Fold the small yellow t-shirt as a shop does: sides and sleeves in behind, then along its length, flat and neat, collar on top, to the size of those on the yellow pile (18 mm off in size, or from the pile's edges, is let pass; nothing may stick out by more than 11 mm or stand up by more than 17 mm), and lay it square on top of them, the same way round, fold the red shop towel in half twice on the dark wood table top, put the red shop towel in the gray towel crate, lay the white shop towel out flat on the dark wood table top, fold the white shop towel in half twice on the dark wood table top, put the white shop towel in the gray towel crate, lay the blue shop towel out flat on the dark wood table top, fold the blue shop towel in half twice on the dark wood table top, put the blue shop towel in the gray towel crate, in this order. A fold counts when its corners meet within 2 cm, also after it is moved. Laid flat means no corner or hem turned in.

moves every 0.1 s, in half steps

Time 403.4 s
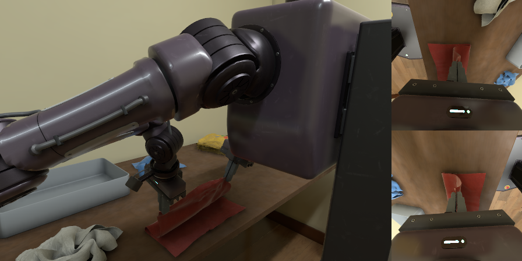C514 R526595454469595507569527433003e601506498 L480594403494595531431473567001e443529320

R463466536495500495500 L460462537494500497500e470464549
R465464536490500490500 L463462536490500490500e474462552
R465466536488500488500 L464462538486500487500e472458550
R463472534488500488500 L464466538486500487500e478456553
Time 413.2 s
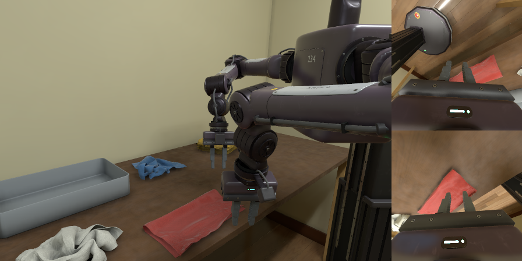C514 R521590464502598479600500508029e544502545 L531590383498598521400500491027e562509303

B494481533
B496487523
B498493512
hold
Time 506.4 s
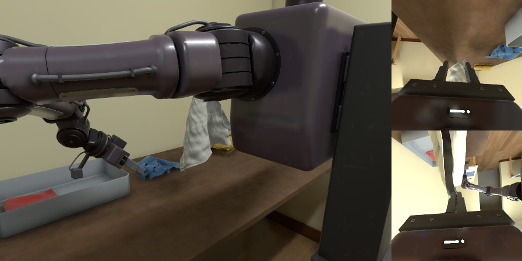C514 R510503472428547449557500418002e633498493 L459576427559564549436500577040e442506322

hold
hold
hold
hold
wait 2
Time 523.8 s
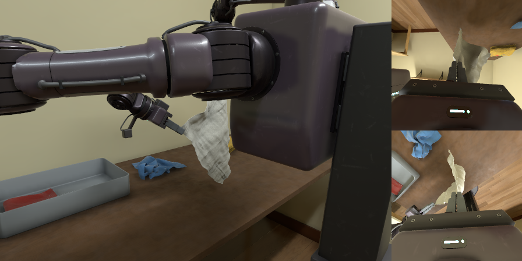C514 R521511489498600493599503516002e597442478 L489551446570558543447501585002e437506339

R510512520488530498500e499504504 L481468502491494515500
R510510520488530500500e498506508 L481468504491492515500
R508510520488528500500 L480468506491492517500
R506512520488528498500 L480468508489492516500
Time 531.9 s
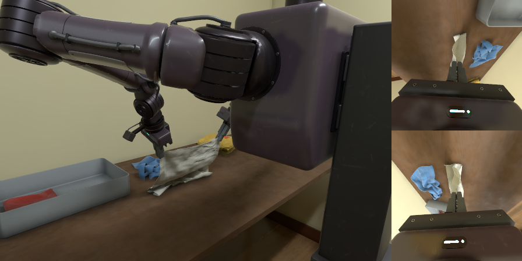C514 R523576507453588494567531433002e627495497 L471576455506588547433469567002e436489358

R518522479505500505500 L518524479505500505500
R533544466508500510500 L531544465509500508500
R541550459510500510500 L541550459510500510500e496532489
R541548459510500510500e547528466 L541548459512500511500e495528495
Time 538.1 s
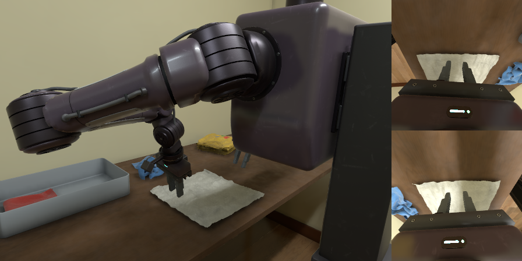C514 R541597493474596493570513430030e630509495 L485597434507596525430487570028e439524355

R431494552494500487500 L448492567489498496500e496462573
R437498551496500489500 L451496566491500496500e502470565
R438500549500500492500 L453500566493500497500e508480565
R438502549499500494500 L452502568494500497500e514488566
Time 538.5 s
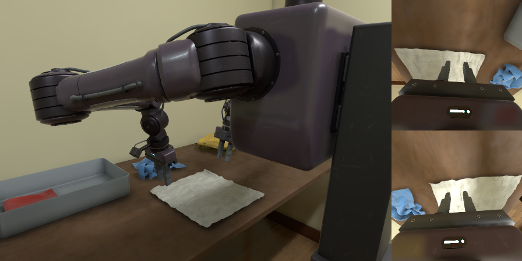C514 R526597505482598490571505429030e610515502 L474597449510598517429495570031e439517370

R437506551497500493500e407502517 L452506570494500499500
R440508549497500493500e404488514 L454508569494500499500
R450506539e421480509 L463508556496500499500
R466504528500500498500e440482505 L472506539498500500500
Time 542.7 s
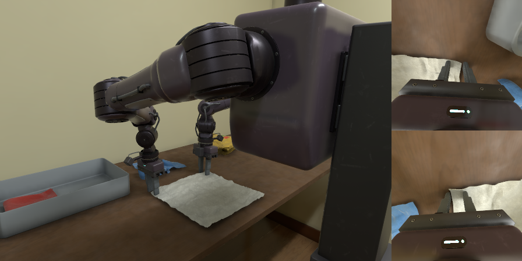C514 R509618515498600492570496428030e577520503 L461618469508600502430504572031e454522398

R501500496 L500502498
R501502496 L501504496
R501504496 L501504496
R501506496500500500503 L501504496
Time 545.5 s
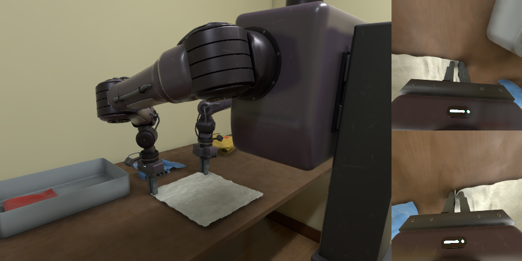C514 R509618515498600492570496429013e576520502 L462618469508600502430505571012e455522399

hold
L500506498502500500495
hold
hold
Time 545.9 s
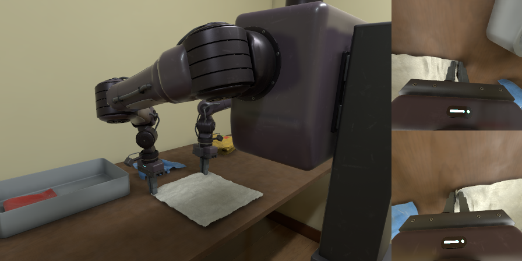C514 R509618515498600492570495429006e576520502 L461618469508600502430504571007e455522399

hold
R500506498500500500495
L501508496
hold
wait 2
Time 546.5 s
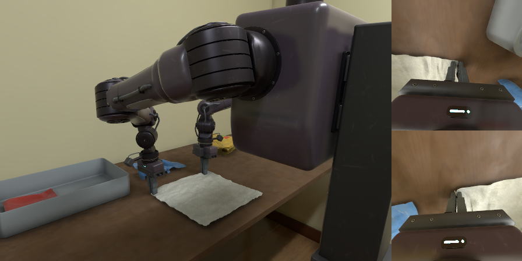C514 R509618515499600492570495429003e576520502 L461618469508600502430504571007e455522398

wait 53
L501506496
hold
R500504498 L501504496
hold
R502502498 L501502496
hold
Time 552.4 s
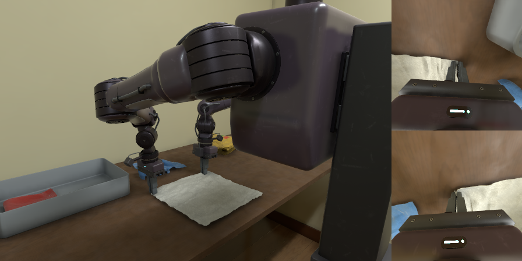C514 R509618515498600492570495429003e576520502 L461618469508600502430504571006e455522398

L501502496500500500495
hold
hold
hold
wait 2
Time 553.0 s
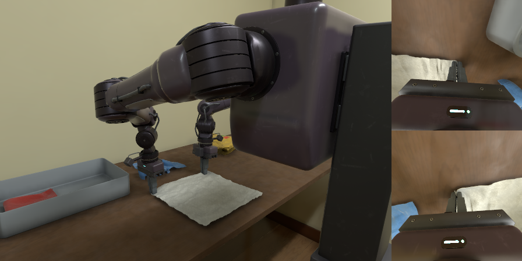C514 R509618515498600492570495429003e576520502 L461618469508600502430504571002e455522398

R505488495502500502500 L503488493
R508474491 L508474489
R513458486502500502500 L513456484502502502500
R518446481504500503500 L518446479504502503500
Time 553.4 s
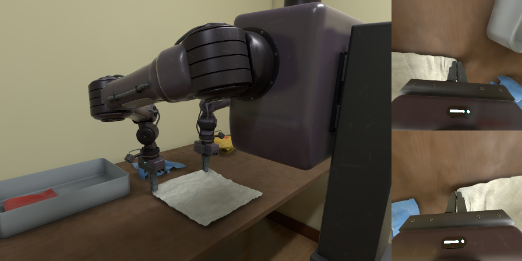C514 R511614514497600493570497429003e581518504 L463613467507600503430503572002e452520395

R523444478503500505500 L519442475504500503500e476472477
R525448476503500505500 L521444476504500501500e477460481
R525450476503500505500 L523448474506500501500e477452481
R525450474503498505500 L526450470506500503500e480458478
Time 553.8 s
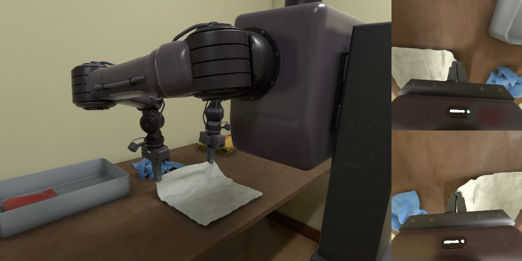C514 R516602509493600495570502428003e591514505 L468601462506600506430499572002e446512389

R530454471503498507500 L529452467506500503500e483456480
R533458468503500507500e545470500 L531456465507500503500e484460479
R535464466505500507500e545470499 L534464462507500503500
R536470462505498505500 L536468460506500503500
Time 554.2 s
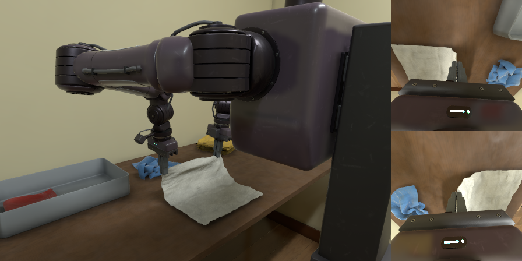C514 R523593503488599498570507429003e603508505 L474592455503599511430493571002e442504383

R538474461503498505500 L539472459506500503500e491476482
R540478461503500507500 L539476457507500505500e494470487
R542484459505500507500 L541484455507500505500e494484487
R544492460505498507500 L541492455507500503500e494498487
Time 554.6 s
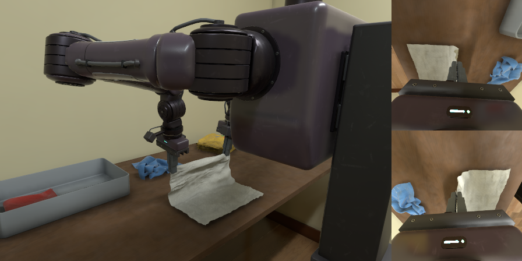C514 R531588495483599501570513430003e614506502 L483587446499599516431487571002e440500379

R542504461506498509500 L541504457509498504500e496506489
R540514461506498511500 L539516459511498506500
R538522462508498512500 L537524458511500506500
R537528464508498510500 L536528460511500506500
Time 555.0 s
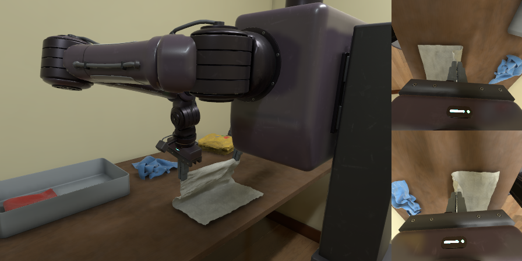C514 R540591486475597506570522432003e628506497 L492590438495597524431479569002e439502377

R535532466507500507500 L534534462509500506500
R532536470505500507500 L532538463507500505500
R532540472505498507500 L529542465507500505500
R530542473505498507500 L526544468507500503500
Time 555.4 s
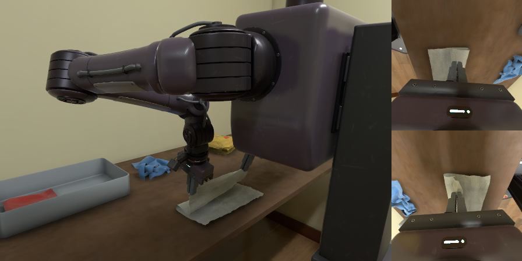C514 R547599480470595509569528433003e637506491 L499598430491595530431472567002e441509380

R522538480 L521538474506500503500
R517528487504500503500 L514530480
R509516496 L504516491e503520494
L499504496
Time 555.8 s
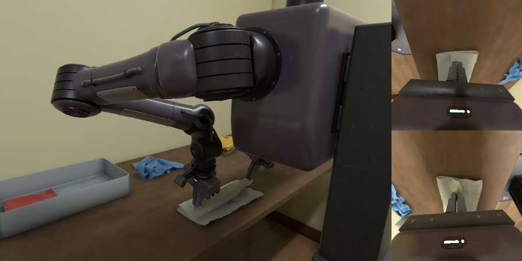C514 R551605476467594511568531434003e640505488 L503604427490594533432470567002e442515380

hold
L498500498
hold
hold
hold
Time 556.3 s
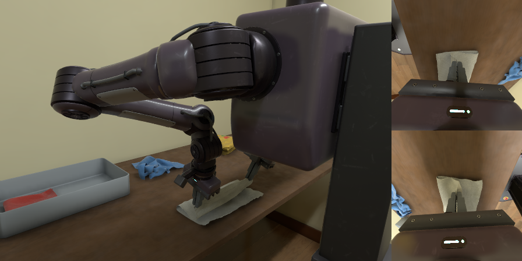C514 R551605476467594511568531434003e640505488 L503604427490594533432470567002e442516380

R492492509500500498500 L489492504
R484482517499500496500 L481482515496500499500
R474472528497500493500 L471472523494500497500
R468466537497502493500 L464466530493500497500
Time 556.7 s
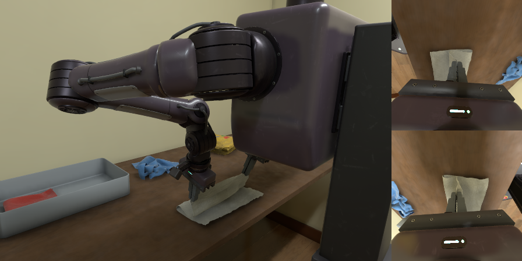C514 R547601480470595509569528433003e637506491 L499600430492595530431473567002e441513378

R466464538497502493500 L461464533493500497500
R466464538498502491500 L461466533493500497500
R464464538496500491500 L461466533493500497500
R462466539497500493500 L459466535493500497500e498466500
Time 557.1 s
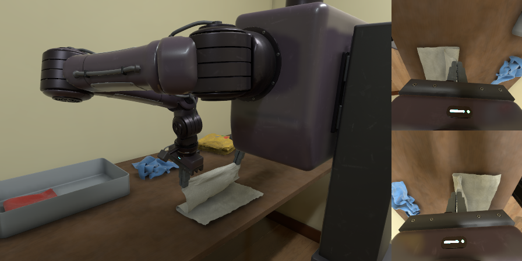C514 R539593489475597505570522432003e628507496 L491593438495597525431479569002e439507376

R462468539497502493500 L458468537493500497500e501470504
R465470536497502493500 L461470533494502497500
R472476529497502493500 L469474525494502497500
R482484519497502493500 L479482516494500499500
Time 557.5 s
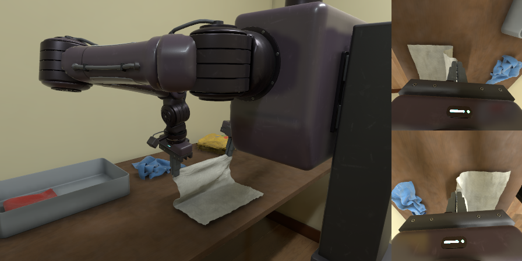C514 R532588496479598503570517431003e620507500 L484588445498598521431483570002e439502376

R497494504501500496500 L494494501
R512504490502500500500 L509504487502500502500
R525516478504500503500 L521514474504500503500
R533524468503500505500 L529522465504500503500
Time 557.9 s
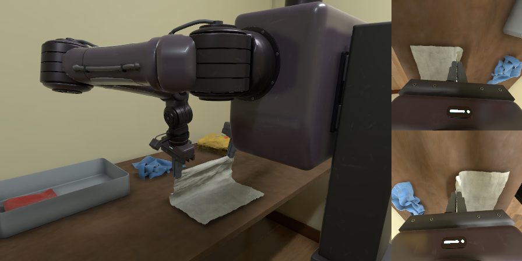C514 R535590493478597504570519431003e621507500 L487590443496597522431482570002e439503377

R535528468505500505500 L530528463506500503500
R532530470505498505500 L527528466506500503500
R530532471503498505500 L526530468506500503500
R528532473503500505500 L524532470505500505500
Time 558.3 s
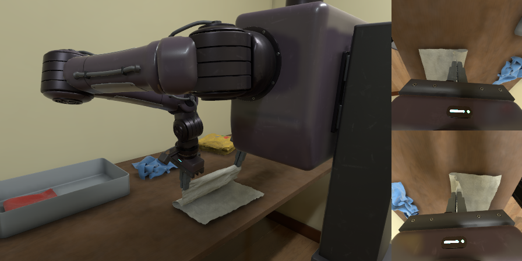C514 R542597486474596506570523432003e629508496 L493597436494596526431477569002e439508376

R527534475505500505500 L524534470505500505500e503520507
R527536477505500505500 L524534470506500503500
R527536477505500505500 L522534472506498503500
R525532476505498505500 L520532471504498503500
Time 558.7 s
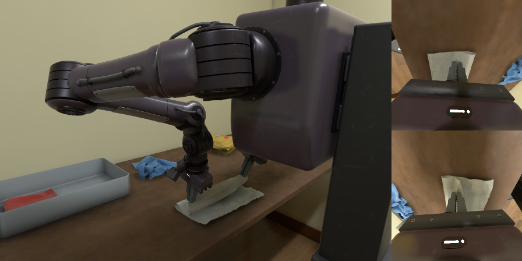C514 R547605481470595509569528433003e635508492 L499604430492595530431473567002e440514377

R525532476 L521532474504500503500
R525532478504500503500 L521532474504500503500
R520526483504500503500 L516524479504500503500
R514518489 L509516483
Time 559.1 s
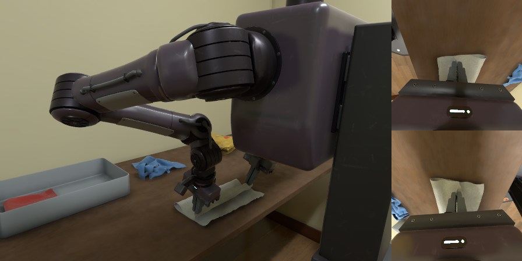C514 R551611476468594510568531434003e638507489 L503610426490594533432470566002e442519378

R509508494502500500500 L504510491
L499504496500500502500
hold
hold
hold
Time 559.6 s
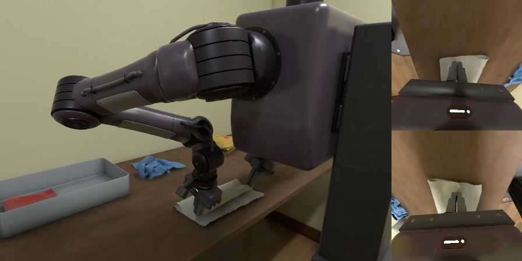C514 R552611476467594510568531434003e639507489 L504611425490594533432469566002e442521378

R505504497 L499502494
R509508494 L502506492
R514512489 L506510489
R517514485 L509514485
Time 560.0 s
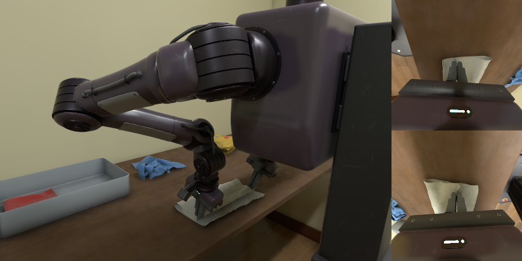C514 R554613474468594510568531434003e639507488 L505613424490594533432469566002e443522378

R519516485 L511514484e505508507
R519516485 L511514486
R514512489 L509512487
R512508492 L504510489
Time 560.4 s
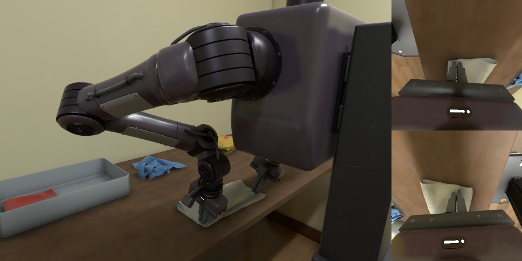C514 R557616471467594510568531434003e640507488 L508616422490594533432469566002e444524379

R507506495
hold
hold
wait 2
R502500502502500500510 L494498499500500500510
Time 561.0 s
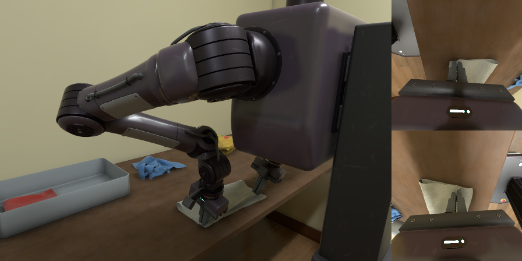C514 R557616470467594510568531434003e640507487 L508616421490594533432469566002e444525379

R499500504502500500516 L494498501500500500516
R497500506 L493498503
R497498507 L491498502
hold
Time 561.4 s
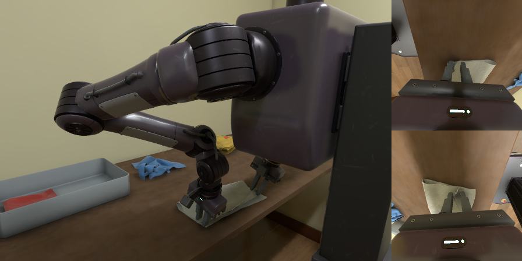C514 R557616472467594511568532434019e640507487 L506616422490594533432469566018e444524378

L498498500
hold
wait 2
R505498493 L505498495
R510496490 L509496487
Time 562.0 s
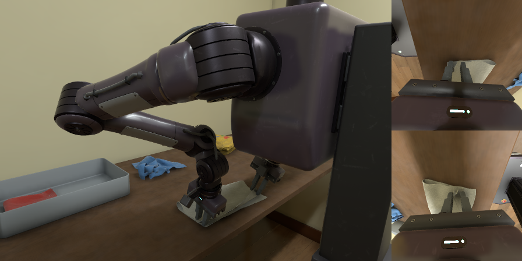C514 R557616471467594511568532434019e640507487 L507616422490594533432469566018e444524379

R512490488 L511488484
R515482487498500498505 L512480482498500500505
R514472490489500492500 L507470483491502492500
R511462494482502486507 L503462486483502484508
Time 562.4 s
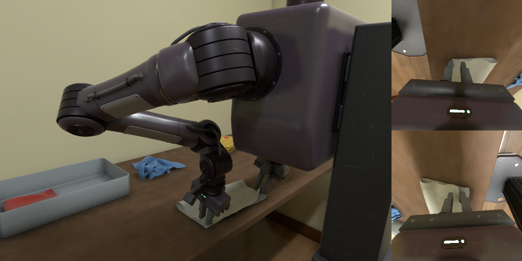C514 R560612469469595508569528433019e643504485 L509611419493595530431473567018e444524378

R510460500483504482500 L500462490483502484500
R508464500487502485500 L500466492486502489500
R504478499 L501478494
L501492496498500498500
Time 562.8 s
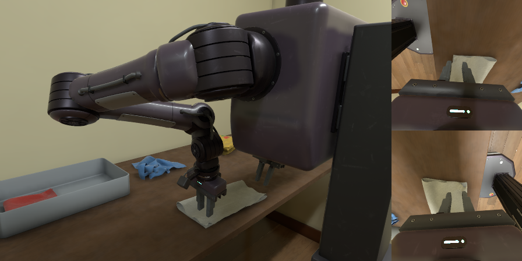C514 R562605469478598499570515430026e642503486 L509605417501598521430486570026e441519377

Le498494498
hold
hold
hold
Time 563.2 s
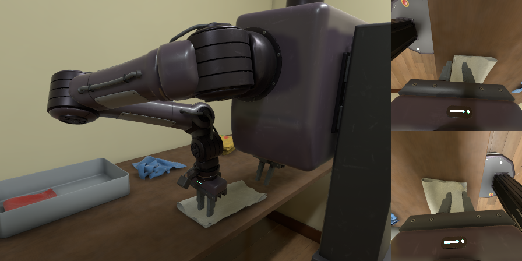C514 R562605469478598499570515430026e642503486 L509605417501598520430486570026e441518377

hold
hold
B498496505
B495488515
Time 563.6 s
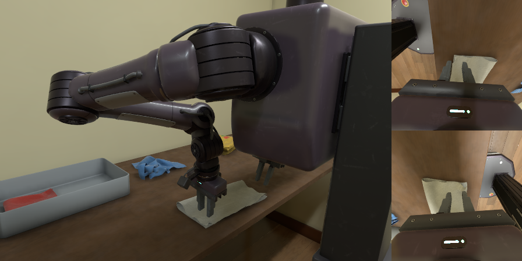C514 R562605470479598499571515431026e642503486 L509605417501598521429486570026e442518376

B492479526
B490471536
B487463545
B485457553
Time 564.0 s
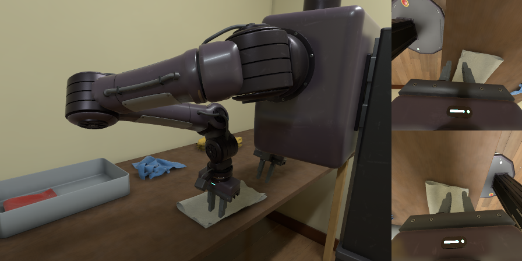C514 R564605475479598496578515440026e642503500 L519605417499598521422486561026e454518369

B483451561
R502500500 B482446567
B481442571
B480440574
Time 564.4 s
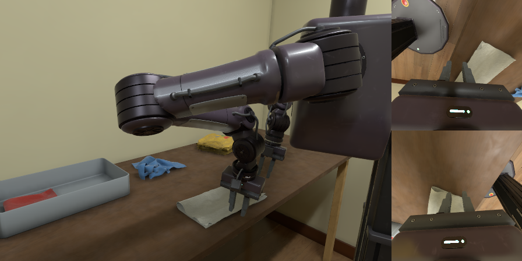C514 R567605486480598492589515457026e639503525 L535605419495598520411486543026e480518359

B480439576
B480438576
B481439575
B481442573
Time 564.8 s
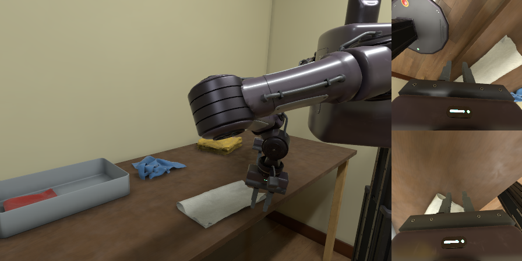C514 R567605498482598487597515479026e628503552 L551605425490598518403486521026e512518354

B482446568
B483450562
B485455555
B487462547
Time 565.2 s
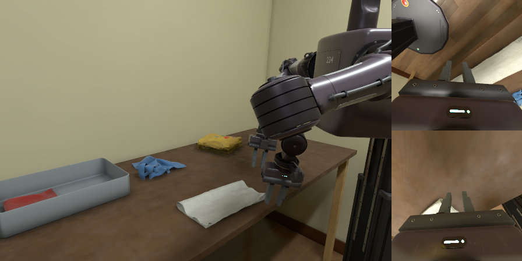C514 R565605507485598484599515497026e614503572 L563605433487598516401486503026e539518356

B489470538
B491478529
B494486519
B498494508
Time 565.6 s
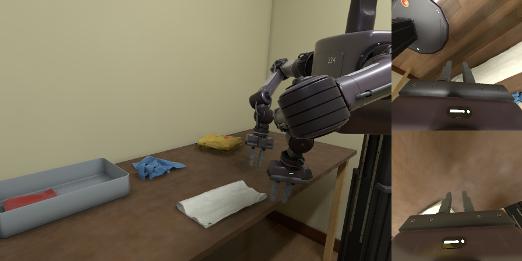C514 R564605511486598483599515505026e606504581 L567605436486598515401486496026e551518358

hold
hold
hold
hold
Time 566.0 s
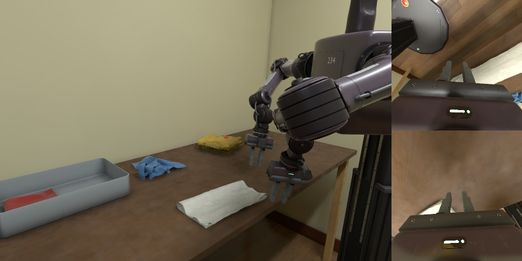C514 R564605510486598483599515505026e606503581 L567605436486598515401486496026e551518358

hold
hold
hold
hold
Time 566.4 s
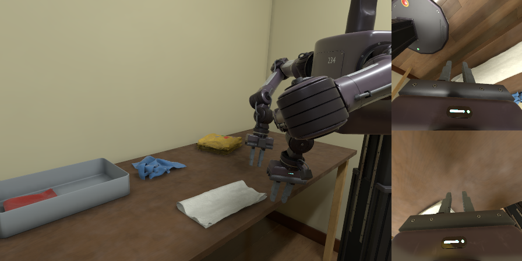C514 R564605510486598483599515505026e606503581 L567605436486598515401486496026e551518359

R489498486502496500500 L491498496500496500500
R473498470502492498503 L479498494500492498500
R454498454503488496500 L463498489501488496500
R440496442503486496500 L452498487501484494503
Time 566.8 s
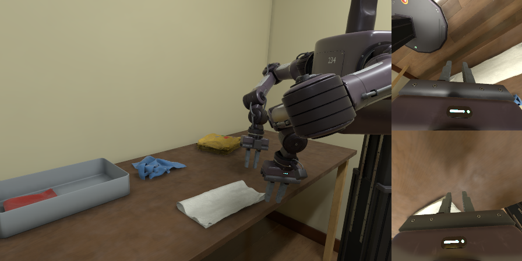C514 R556605503489598484598513512026e595509579 L561604435487598514401488489026e552517356

R435496436505484497500 L448498486501484494500
R437496437505482495500 L450498486501484496500
R439496437505484495500 L452498487499482496500
R439496437503484496500 L451498489499482494504
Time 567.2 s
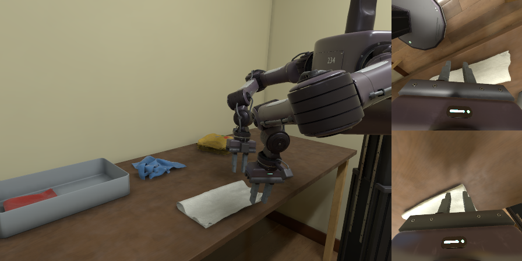C514 R542605490495599486597509524029e573518568 L549604432489599512403493476030e554515353

R438496439503484496500e417512433 L449498488501484494500e503490496
R436496439505484497503e420502428 L449496488501484496500e499488496
R436496439505482497500e423488424 L450496486501484496500e498490500
R438498439505482497500e428476421 L450498486501482496500
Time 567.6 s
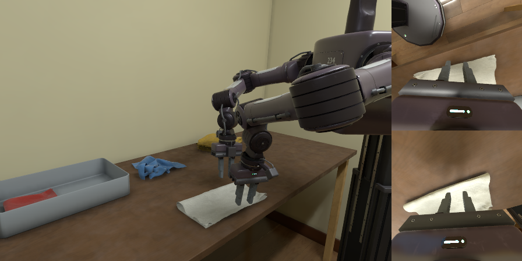C514 R528604476500599488593505537032e555518553 L537604430492599512407497464030e554513352

R438496439503484496500e438480419 L449498488501482496503
R438496439503484496500e447486414 L451496489499484494500
R438496441505484497500e451478407 L451496489499484494500
R436496441505484497500e458476402 L451496491501484496500
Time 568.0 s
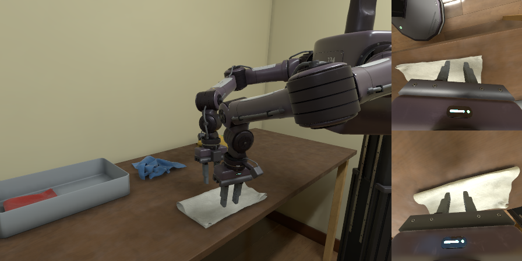C514 R513604463504600492588500548032e543514534 L526604427495599511412500452033e553512353

R436496439503484496500e466474400 L451498489501482496500
R438496439503484496503e473474389 L449498488501482496500
R438496441505484497500e485472379 L449496490499484496500
R438496443502484498500e492480372 L451496491499484496500
